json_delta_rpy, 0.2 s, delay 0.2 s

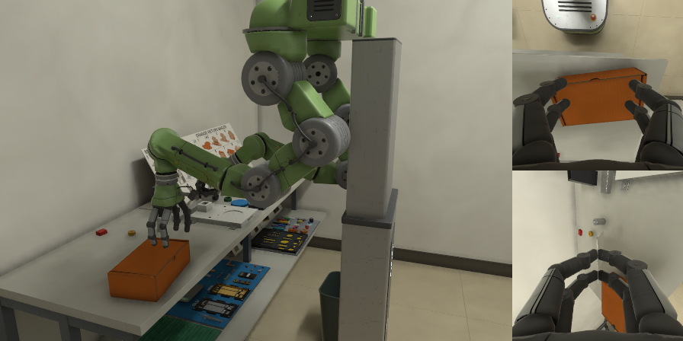R 457 -115 188, 77 13 -62, -62 -10 -78, 0, tips 19 -5 145, 18 5 145, -18 5 145, -18 -5 145. L 400 167 146, 0 0 -100, 0 100 0, 90, tips 18 53 147, 18 -53 146, -18 -53 147, -18 53 146. Base. Camera -214 1042 596, 36 -90 -25, -93 -37 -2

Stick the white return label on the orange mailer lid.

{"left": {"grip": 0.71}, "base": {"forward": 25.4, "left": 31.8, "turn_left": 0.0}}
